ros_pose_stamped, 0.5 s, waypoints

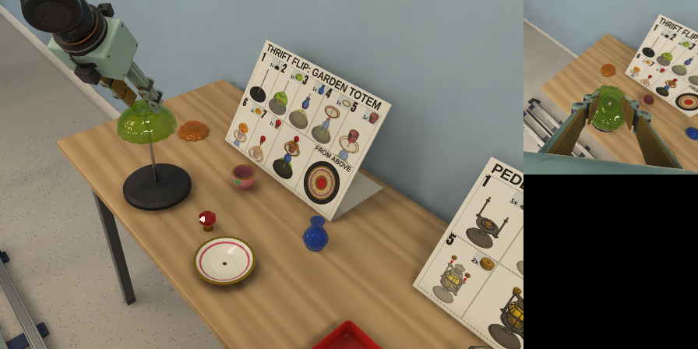R 800 372 264, 54 0 -84, 1 -100 0, 54. Base. Camera 41 -187 807, 72 26 -64, 35 -94 1
pose: {position: {x: 0.7996, y: 0.3722, z: 0.2642}, orientation: {x: -0.960, y: -0.005, z: -0.281, w: 0.000}}
gripper: {position: 0.0540}
base: {forward: 0.0000, left: 0.0000, turn_left: 0.000}

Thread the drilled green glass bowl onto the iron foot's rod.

pose: {position: {x: 0.7999, y: 0.3719, z: 0.2210}, orientation: {x: -0.960, y: -0.005, z: -0.281, w: 0.001}}
gripper: {position: 0.0443}
